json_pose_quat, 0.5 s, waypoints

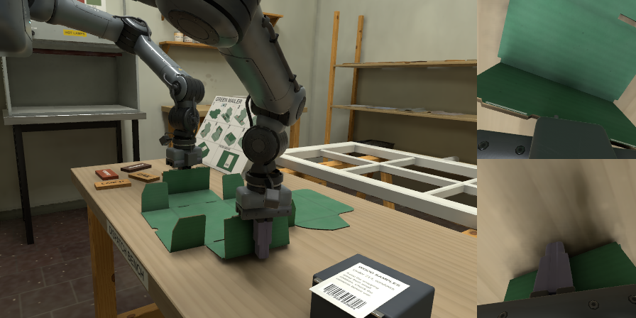R 455 -289 20, 0 -1 -100, -98 20 0, 0. L 446 149 20, 0 2 -100, -97 -22 0, 0. Camera 124 -830 339, 44 87 -22, 89 -45 2
{"right": {"position": [0.455, -0.289, 0.020], "rotation": [0.004, 0.633, -0.774, 0.005], "gripper": 0.000}, "left": {"position": [0.446, 0.149, 0.020], "rotation": [0.007, -0.782, 0.623, 0.007], "gripper": 0.000}}

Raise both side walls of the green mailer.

{"right": {"position": [0.456, -0.256, 0.069], "rotation": [-0.001, 0.634, -0.773, 0.000]}, "left": {"position": [0.447, 0.129, 0.055], "rotation": [0.000, -0.782, 0.623, 0.001], "gripper": 0.001}}
